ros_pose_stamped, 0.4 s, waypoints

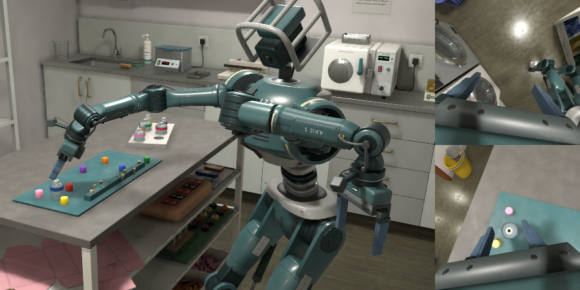R 688 -244 98, 48 -14 -86, -27 -96 1, 58. L 164 571 203, 0 0 -100, 0 -100 0, 110. Base. Camera 817 1320 706, -38 -87 -32, -92 39 4
right_pose: {position: {x: 0.6880, y: -0.2441, z: 0.0976}, orientation: {x: 0.957, y: -0.130, z: 0.257, w: 0.039}}
right_gripper: {position: 0.0585}
left_pose: {position: {x: 0.1638, y: 0.5712, z: 0.2031}, orientation: {x: 1.000, y: 0.000, z: 0.000, w: 0.000}}
left_gripper: {position: 0.1100}
base: {forward: 0.0000, left: 0.0000, turn_left: 0.000}

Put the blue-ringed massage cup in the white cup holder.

right_pose: {position: {x: 0.6880, y: -0.2451, z: 0.0508}, orientation: {x: 0.957, y: -0.130, z: 0.258, w: 0.039}}
left_pose: {position: {x: 0.1637, y: 0.5711, z: 0.2032}, orientation: {x: 1.000, y: 0.000, z: 0.000, w: 0.000}}
base: {forward: -0.0001, left: -0.0001, turn_left: 0.000}
